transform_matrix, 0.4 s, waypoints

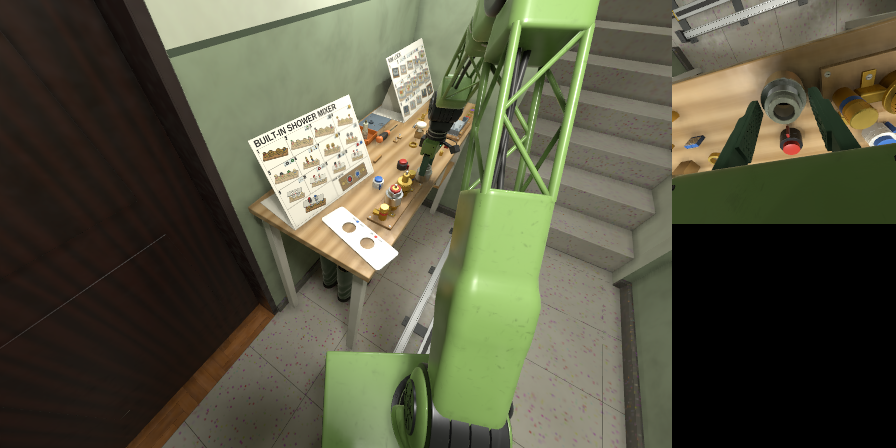R 829 -124 39, 0 0 -100, -84 55 0, 60. Camera 18 197 641, 66 2 -76, 3 -100 0
matrix: -0.547 -0.837 -0.002 0.829 -0.837 0.547 -0.001 -0.124 0.002 0.001 -1.000 0.039; gripper: 0.060

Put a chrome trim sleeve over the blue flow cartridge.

matrix: -0.547 -0.837 -0.001 0.828 -0.837 0.547 -0.001 -0.124 0.002 0.001 -1.000 0.040; gripper: 0.020
